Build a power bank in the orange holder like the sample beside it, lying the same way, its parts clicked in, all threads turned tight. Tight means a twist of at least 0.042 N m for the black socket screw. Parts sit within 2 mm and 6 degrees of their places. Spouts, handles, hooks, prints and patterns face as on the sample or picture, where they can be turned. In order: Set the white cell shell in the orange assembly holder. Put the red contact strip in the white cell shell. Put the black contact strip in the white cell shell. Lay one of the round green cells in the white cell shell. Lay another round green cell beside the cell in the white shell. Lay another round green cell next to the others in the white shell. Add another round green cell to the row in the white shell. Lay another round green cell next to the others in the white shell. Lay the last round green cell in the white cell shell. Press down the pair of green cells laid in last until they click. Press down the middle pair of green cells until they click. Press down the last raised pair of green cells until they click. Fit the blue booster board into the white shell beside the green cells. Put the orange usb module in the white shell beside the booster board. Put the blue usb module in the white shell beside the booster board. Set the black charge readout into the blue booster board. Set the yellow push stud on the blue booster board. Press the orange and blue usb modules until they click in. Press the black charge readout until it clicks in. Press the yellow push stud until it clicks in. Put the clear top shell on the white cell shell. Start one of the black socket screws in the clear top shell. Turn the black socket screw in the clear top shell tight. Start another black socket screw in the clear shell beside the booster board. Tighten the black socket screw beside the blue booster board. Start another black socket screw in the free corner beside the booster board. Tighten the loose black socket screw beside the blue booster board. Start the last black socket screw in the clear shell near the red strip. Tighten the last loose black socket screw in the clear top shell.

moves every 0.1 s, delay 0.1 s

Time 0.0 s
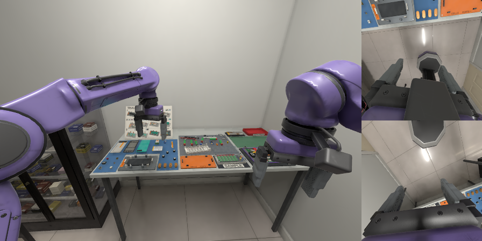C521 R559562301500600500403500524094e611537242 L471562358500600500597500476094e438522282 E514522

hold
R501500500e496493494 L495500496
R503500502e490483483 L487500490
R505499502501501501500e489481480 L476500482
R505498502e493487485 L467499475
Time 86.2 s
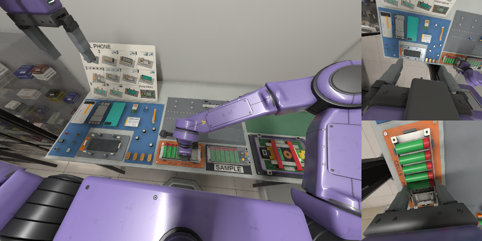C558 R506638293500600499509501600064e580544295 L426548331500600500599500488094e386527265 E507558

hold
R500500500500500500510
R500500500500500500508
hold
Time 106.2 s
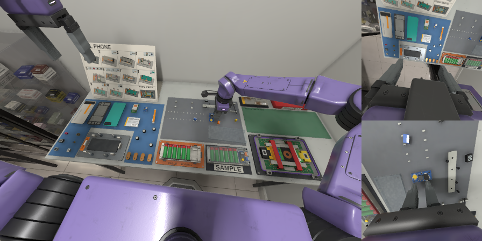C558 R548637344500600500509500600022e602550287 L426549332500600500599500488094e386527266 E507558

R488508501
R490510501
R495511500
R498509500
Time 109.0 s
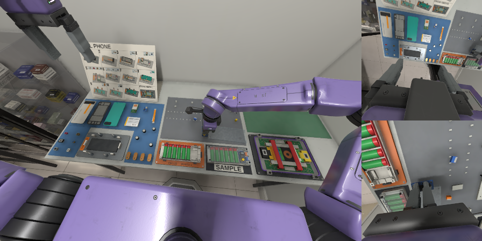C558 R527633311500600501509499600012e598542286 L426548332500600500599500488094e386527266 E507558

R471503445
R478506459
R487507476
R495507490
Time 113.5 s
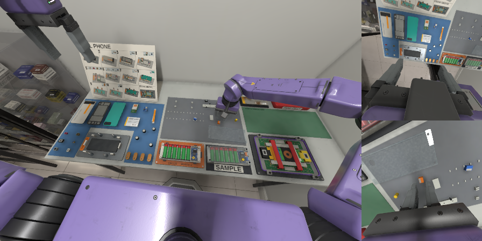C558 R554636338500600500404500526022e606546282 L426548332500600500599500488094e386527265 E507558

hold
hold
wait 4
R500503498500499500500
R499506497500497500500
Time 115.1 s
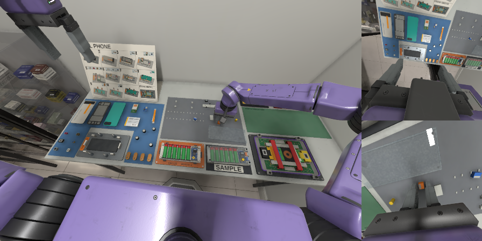C558 R554643337500600500402500522022e606549284 L426548332500600500599500488094e386527265 E507558

hold
hold
R500500500500500500478
hold
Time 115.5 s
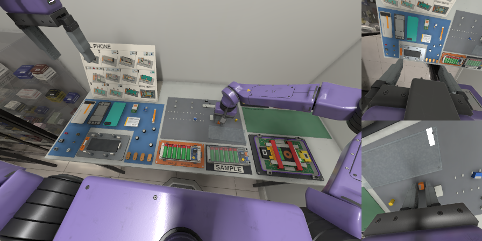C558 R554643337500600500402500522017e606549284 L426548332500600500599500488094e386527265 E507558

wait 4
R500497500
R500493500
R500485499
R499477498
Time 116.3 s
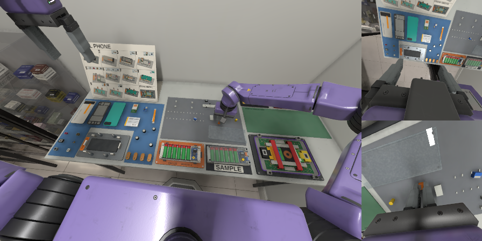C558 R554642337500600500402500522012e606549284 L426548332500600500599500488094e386527265 E507558

R495474493500499500500
R488478483500498500500
R477487469500497500500
R467494455500496500500
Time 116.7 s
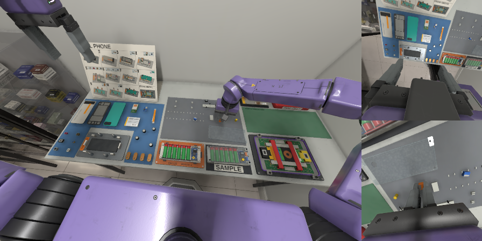C558 R551633333500600500402500521012e607544280 L426548332500600500599500488094e386527265 E507558

R460498446500495500500
R457500441499495500500
R456500440499495500500
R457500441499495501500
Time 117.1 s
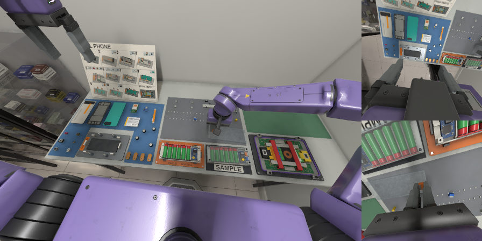C558 R537632314501600500401501515012e604540281 L426548332500600500599500488094e386527266 E507558

R462502448500495501500
R471505459499496501500
R481507473
R490507487
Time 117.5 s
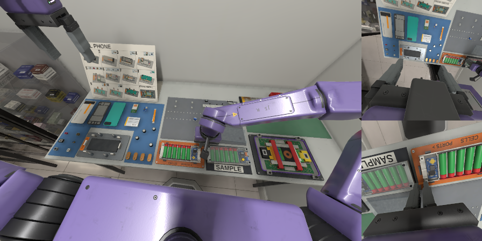C558 R525633298501600501400501510012e598539285 L426548332500600500599500488094e387527266 E507558

R496505496
hold
hold
hold
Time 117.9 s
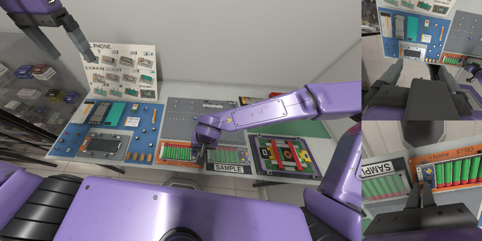C558 R523635294500600500400500509012e596540286 L426548332500600500599500488094e386527265 E507558

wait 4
R501501500
R501502500
R501505500
R500507500
R500508500
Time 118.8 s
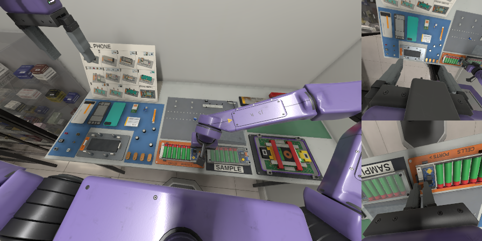C558 R523636294500600500400500509012e596541287 L426548332500600500599500488094e386527265 E507558

R500508500
R500507500
R500505500
hold
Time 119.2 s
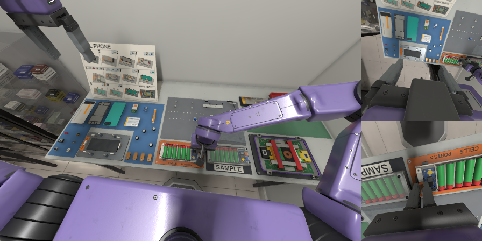C558 R523639294500600500400500509012e595542288 L426548332500600500599500488094e386527265 E507558

hold
hold
R500500500500500500510
hold
hold
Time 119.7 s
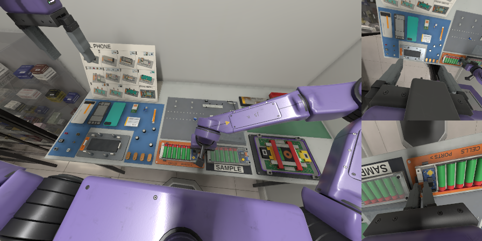C558 R523639294500600499400500509020e595542288 L426548332500600500599500488094e386527266 E507558

hold
R497500500
R497496500
R497490500
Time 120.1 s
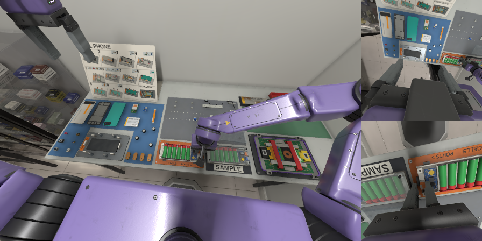C558 R523639294501600500400501509021e595541288 L426548332500600500599500488094e386527265 E507558

R497482503501503501500
R499479508501509500500
R500483520500522500500
R501491531500536500500
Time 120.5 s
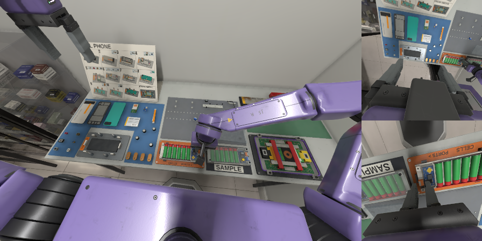C558 R523633296500600500401500516022e597539286 L426548332500600500599500488094e387527266 E507558

R501497542500547501500
R501501548500554500500
R501502551500557500500
R502502551500558500500
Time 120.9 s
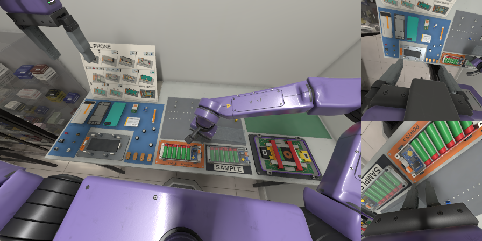C558 R523632311500600500427500568022e595542288 L426548332500600500599500488094e386527265 E507558

R502502551501558500500
R502502550501557500500
R501503548501555500500e484508511
R501505544501549500500
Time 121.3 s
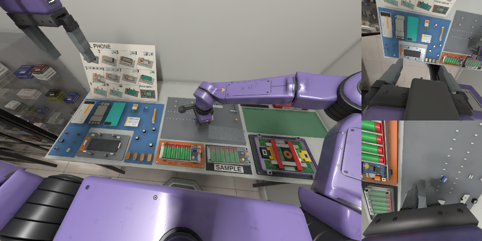C558 R524632330500600499491501600022e591546292 L426548332500600500599500488094e386527265 E507558

R501507532501536500500
R501508520501523500500
R501507509501511500500
R500505503
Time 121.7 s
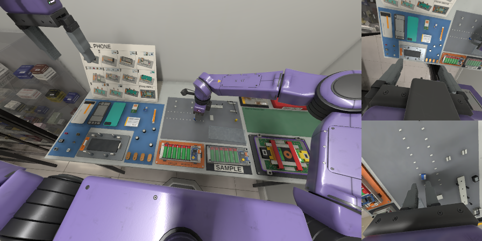C558 R524635340500600500532500595022e587548294 L426548331500600500599500488094e386527265 E507558

hold
hold
R500500500
hold
hold
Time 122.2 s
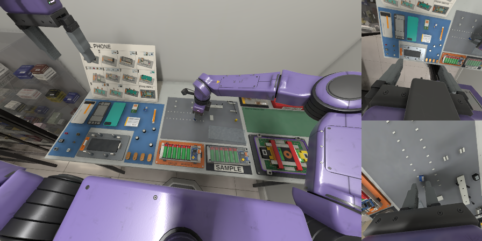C558 R524636341500600500535500594022e587549295 L426548332500600500599500488094e386527265 E507558

hold
R500500500
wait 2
R498503501500502500500
R496505502500503500500
R494508503500504500500
R494510503500504500500
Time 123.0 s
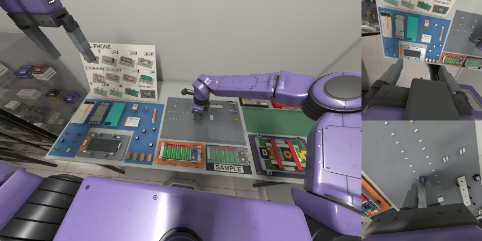C558 R523637342500600500538500593022e585550296 L426548332500600500599500488094e386527265 E507558

R496512502
R498512501
R500510500
R500508500
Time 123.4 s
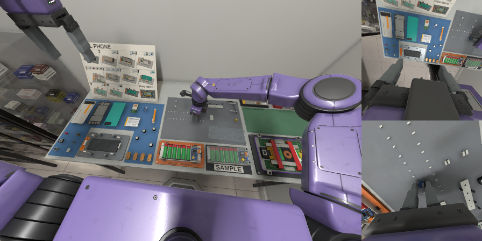C558 R522641342500600500540500592022e584552297 L426548332500600500599500488094e386527265 E507558

hold
R500502500
hold
hold
hold
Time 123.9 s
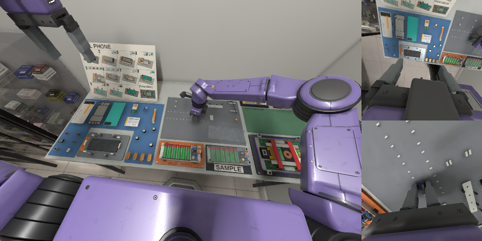C558 R522643342500600500540500592022e584554297 L426548332500600500599500488094e386527265 E507558

R500499500500500500478
hold
hold
hold
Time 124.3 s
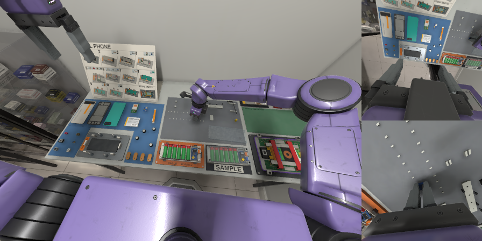C558 R522643342500600500540500592012e584554297 L426548332500600500599500488094e386527265 E507558

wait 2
R500498499
R500493499
R500485499500501500500
R500476499
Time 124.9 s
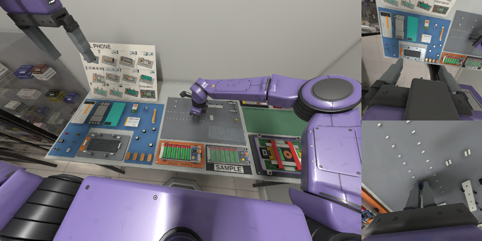C558 R522641342500600500540500592012e584552297 L426548332500600500599500488094e386527265 E507558

R501475491500507500500
R501479477499515500500
R500487459499527500500
R500494442500538500500
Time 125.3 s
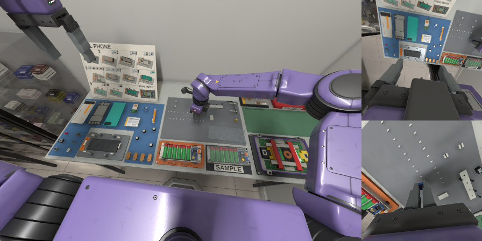C558 R522633335500600500555500584012e588547293 L426548331500600500599500488094e386527265 E507558

R501498431500545500500
R501500425499549500500
R501500424499550500500
R501501425499549500500
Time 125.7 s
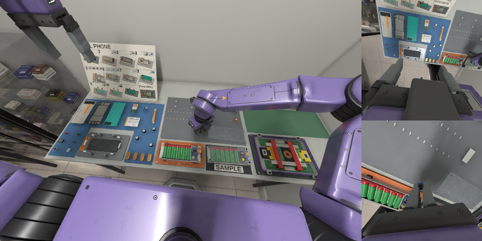C558 R522632310500600501592500539012e596543288 L426548332500600500599500488094e386527266 E507558

R501502434499544500500
R500504448499534500500
R500506467499523500500
R500507483
